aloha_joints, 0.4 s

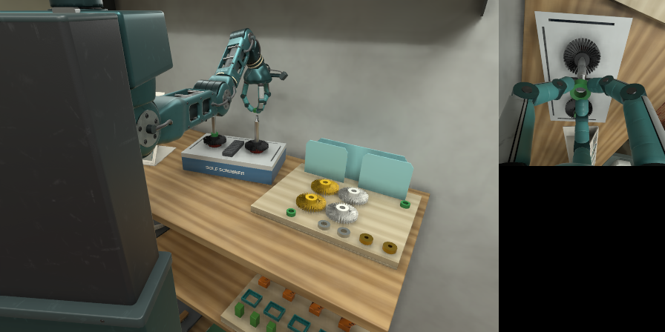R joints 15 78 48 -16 -89 -159, 689 -191 1048, 0 0 -100, -76 65 0, 21, tips 0 -20 152, 14 8 151, -17 10 151. Torso joints 557. Base. Camera -393 -259 1366, 89 8 -45, 9 -100 0
[0.256, 1.361, 0.832, -0.284, -1.548, -2.775, 0.14, 0.000, -0.020, 0.152, 0.014, 0.008, 0.151, -0.017, 0.010, 0.151, 0.557, 0.000, 0.000, 0.000]

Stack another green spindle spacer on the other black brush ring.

[0.260, 1.292, 0.883, -0.282, -1.529, -2.773, 0.04, 0.000, -0.002, 0.142, -0.006, -0.003, 0.139, 0.005, -0.005, 0.137, 0.557, 0.000, 0.000, 0.000]
